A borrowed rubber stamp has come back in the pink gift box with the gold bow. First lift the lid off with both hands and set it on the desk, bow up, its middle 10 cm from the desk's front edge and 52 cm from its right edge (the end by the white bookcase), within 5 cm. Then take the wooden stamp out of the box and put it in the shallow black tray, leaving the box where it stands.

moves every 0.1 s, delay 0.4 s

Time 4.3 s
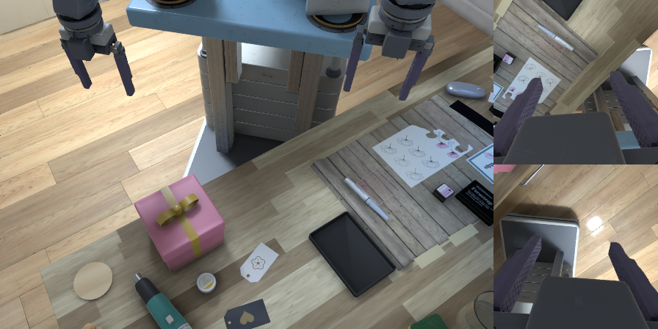C556 R432647395500600500403500522080e451532444 L553626372500600500403500522080e548530437

hold
R500502500 L500502500
R500508500e500508500 L500508500e500508500
R500517500e500517500 L500517500e500517500
R500525500e500524499 L500525500e500524500
R500530500e499526497 L500530500e500526498
R500530500e499526497 L500530500e500526498
R500528500e499526498 L500528500e500526499
R500526500e500526500 L500526500e500526500
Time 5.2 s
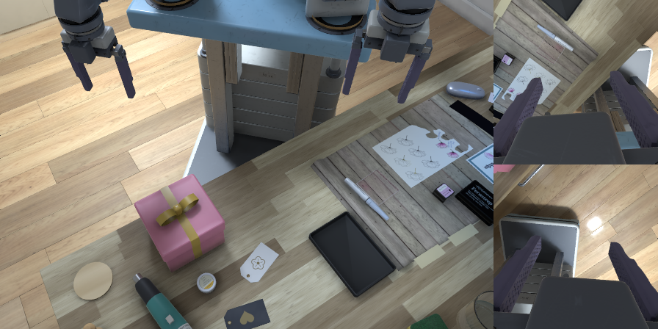C556 R432651395500600500403500522080e451537443 L553630372500600500403500522080e548535437

R500525500e500526501 L500525500e500526501
R500525500e500526501 L500525500e500526501
R500523500e501525502 L500523500e500526501
R500518500e502524505 L500518500e500525503
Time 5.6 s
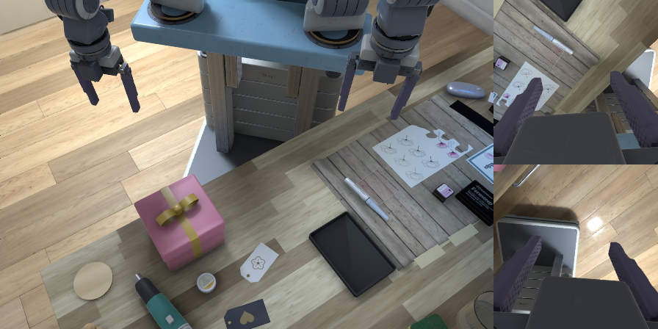C556 R432662395500600500403500522080e450547443 L553640372500600500403500522080e548544437

R500510500e502515505 L500511500e500517503
hold
R500501500
hold
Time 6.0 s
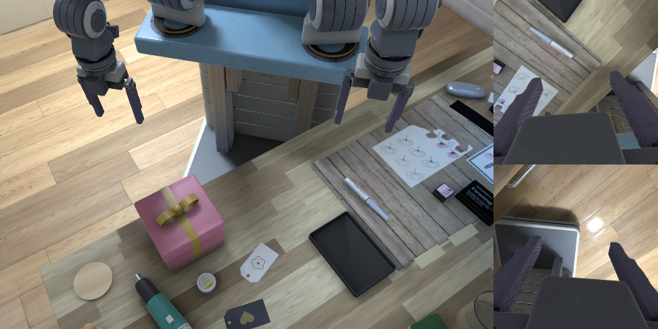C556 R432671395500600500403500522080e450556443 L553649372500600500403500522080e548553437

hold
hold
R503499496500497500500 L489502493500509500500
R507497492500494500500 L477504486500519500500
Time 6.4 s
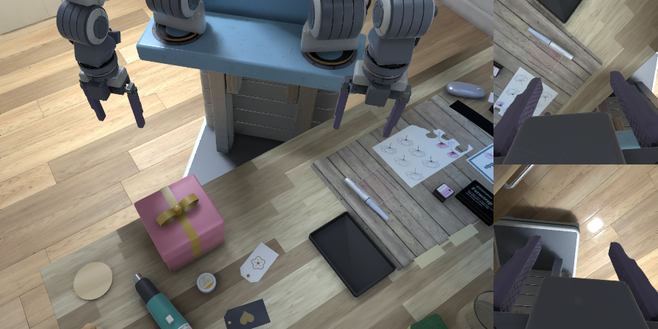C556 R432672395500600500403500522080e451557444 L553651372500600500403500522080e548555437

R509496488500491500500 L467506479500528500500
R511496486500490500500 L462506477500531500500
R511496485500489500500 L460507476500532500500
R512497485500489500500 L460507476500533501500
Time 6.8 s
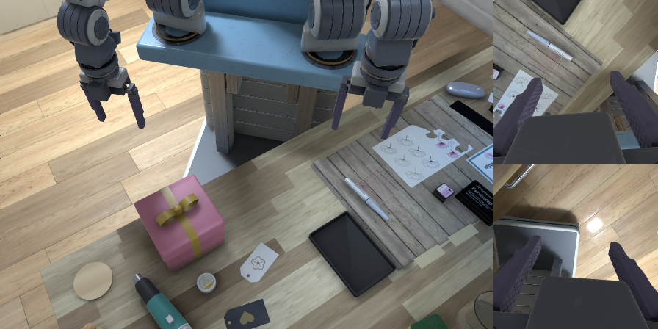C556 R433672394500600500402500519080e451557444 L550652370500600500405500532080e548555435

R511497485500489500500 L460507475500533501500
R511497485500489500500 L460507475500533501500
R511497484500489500500 L460507475500533500500
R512498485500489499500 L460507476499533501500
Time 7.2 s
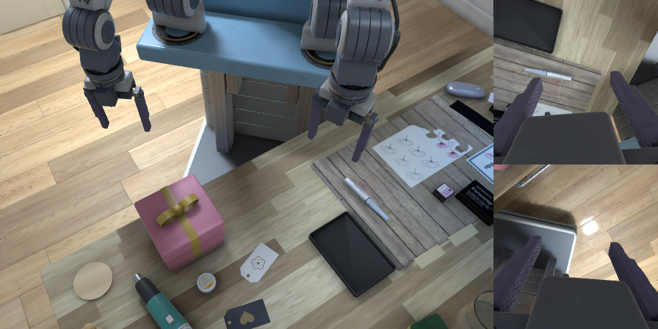C556 R436671389500600500400500507080e452558441 L536654361501600500424500565080e546557426

R512498485500489499500 L460507475499533501500
R512499485500489500500 L460507475500533501500
R512499484500489500500 L460507475500533500500
R512500484500489500500 L461507476500533500500
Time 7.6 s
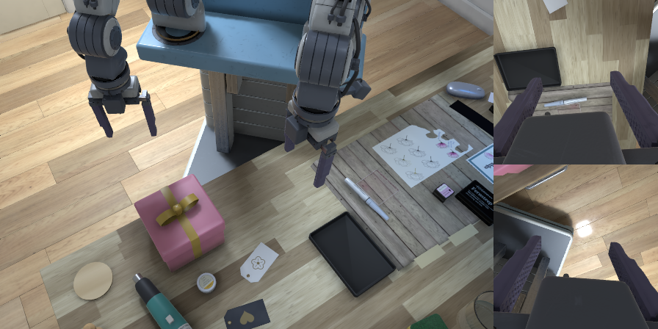C556 R440670383500600500400500493080e453559438 L522656352501600501457500590080e540560415

R511501485500489500500 L461508476499533501500
R511503485500489500500 L461509476500533501500
R511504486500489500500 L461511476500533501500
R511506486499489500500 L461513476500533500500
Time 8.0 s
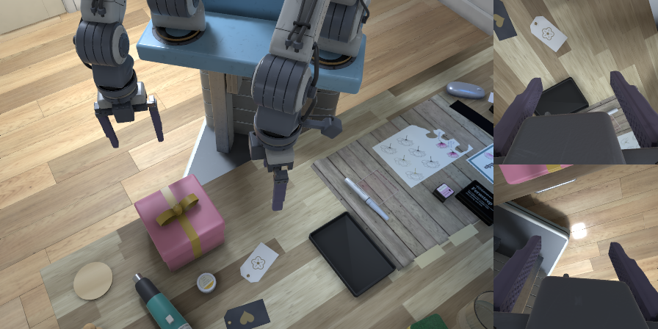C556 R445669378500600500402500479080e454560434 L508659344501600500497500600080e533565405

R510508487499489499500 L462516476499533500500
R510511488500489499500 L463519477499533501500
R508513490500490500500 L467525479500533501500
R506515492500490500500 L471529482500532501500
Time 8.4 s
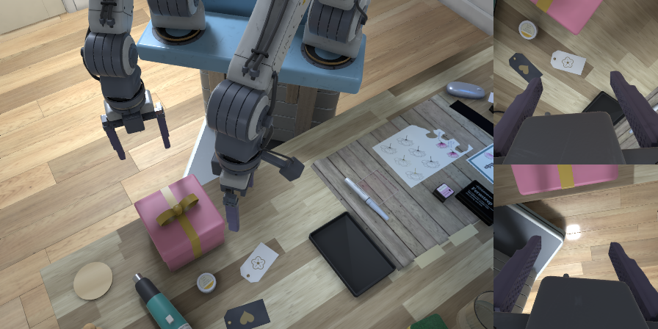C556 R449671373500600500406500466080e455562430 L494663335500600501537499593080e525573396

R503515495500490500500 L479532487500529500500
R502514497500492500500 L487530492499525501500
R501509499500495500500 L494521497499516501500
hold
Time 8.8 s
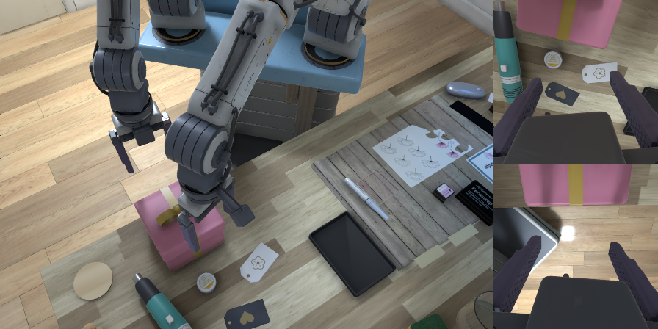C556 R451675369500600500411500454080e455564425 L482671327500600501571499571080e516584387

hold
L500500500500500500500
hold
hold
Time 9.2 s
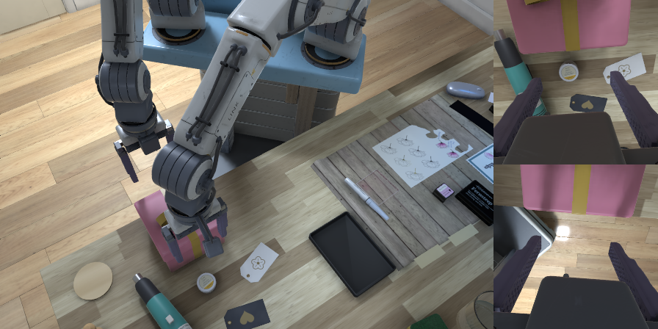C556 R452679368500600500415500448080e455566422 L478679326500600500585500553080e514589384

R501510497 L499511501
R503521495 L497521503
R504528493 L496529505
R504528493 L496527507
R505521492 L495520509
R507514490 L494514510
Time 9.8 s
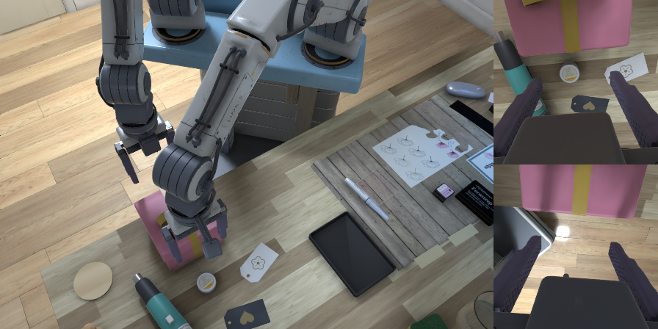C556 R452682367500600500415500448080e455567419 L478682326500600500585500553080e513590384

R507506490 L493506510
R506502490 L494502509
R504497494 L496496506
R503492494 L497492505
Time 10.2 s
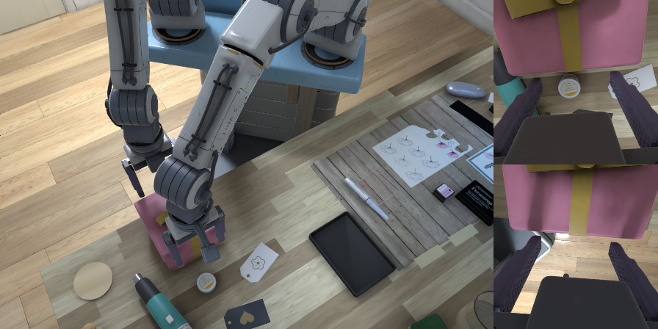C556 R454690364500600501415500448080e456571413 L476690329500600500585500553080e511592383

R503482494 L496483505
R502473494498499499500 L496475505
R502464494 L496466505
R503461494 L496463506
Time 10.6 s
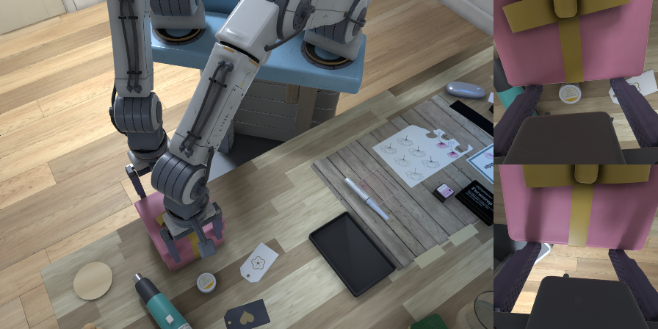C556 R455690363499600502415501448080e457572412 L475690330500600499585500552080e511591384

R503471494 L497472506
R503484495
R503494494 L496496505
L496499505
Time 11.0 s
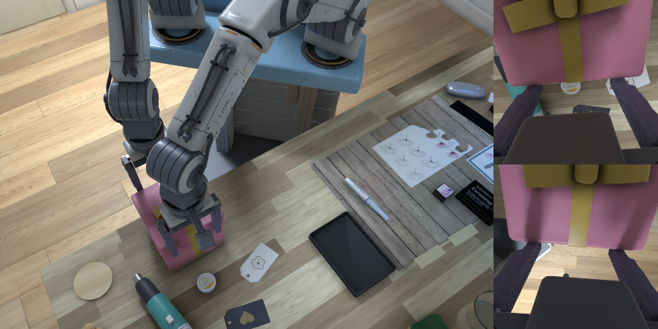C556 R455680363500600502415500447080e457568418 L475679330501600499585500553080e512587387

hold
hold
R512498499 L505500511
R522498505 L515500516
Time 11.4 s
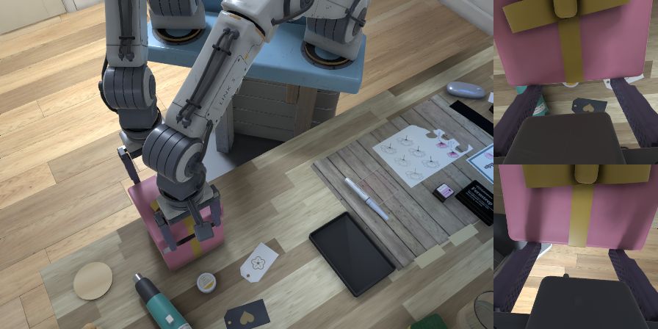C556 R455676363500600502415501447080e457567420 L476676330501600499585500553080e513586388

R535498512 L528499524
R543498517 L537500528
R550498521 L543500532
R553498523 L546500534
R554498523 L547500535
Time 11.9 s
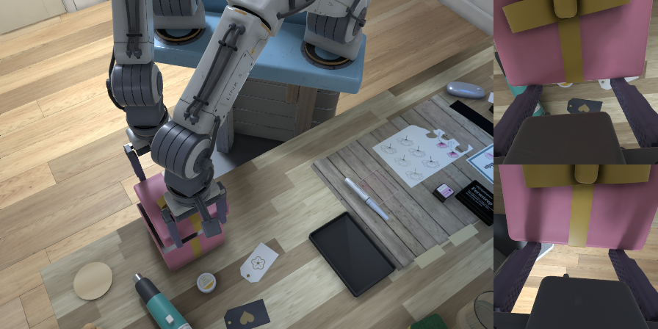C556 R460676366500600502415501447080e459566422 L481676333500600499585500553080e516581390

R554499523 L548501535
R554503523 L548505534
R553510522 L547512534
R548521520 L542523531
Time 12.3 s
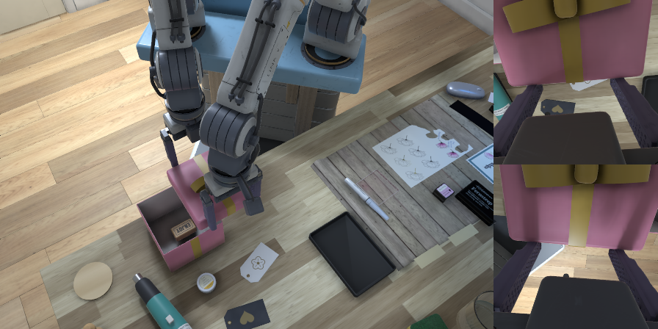C556 R477676376499600502415500448080e466563428 L498676342500600498585501552080e526571398

R542531516 L536533528
R532540510 L527542522
R523545505 L518547517
R515545500 L509547512
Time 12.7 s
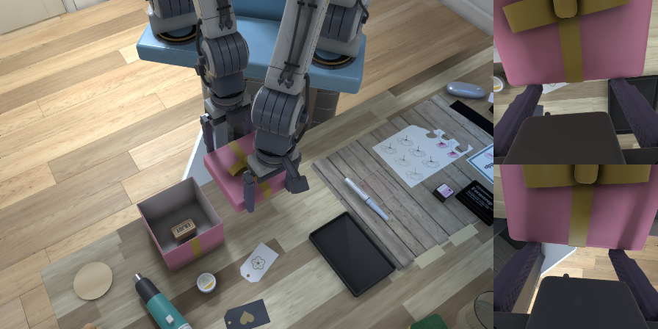C556 R494680386499600502415500448080e473563430 L515679352499600498585502552080e534566404

R509541497 L503543509
R506535495 L500537507
R505529494 L499531506
R505521494 L499523505
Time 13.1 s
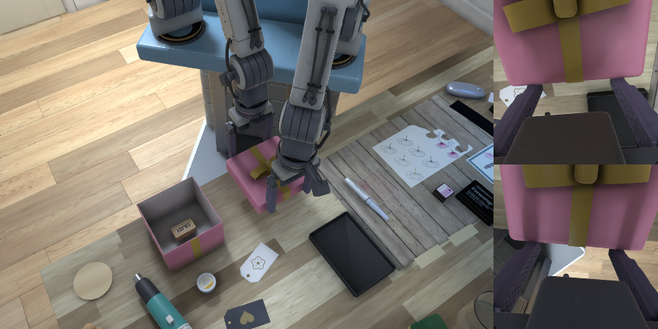C556 R502695390499600502415501448080e482569422 L522695357499600498585502552080e534570396

R504515494 L500517504
R501508499 L502510500
R498503503 L505505495
R497501505 L505501495
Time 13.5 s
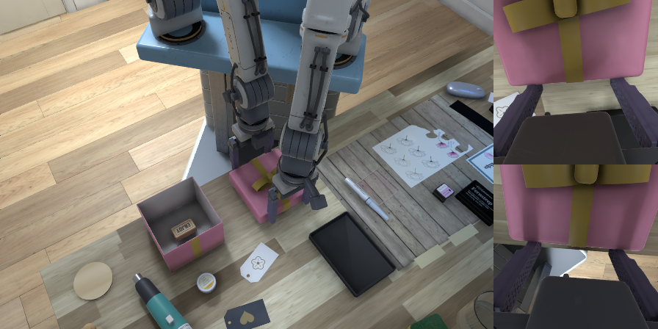C556 R503706391500600502415501448080e487576415 L523706357500600498585501552080e532576389

R497500505 L503500495
hold
hold
hold
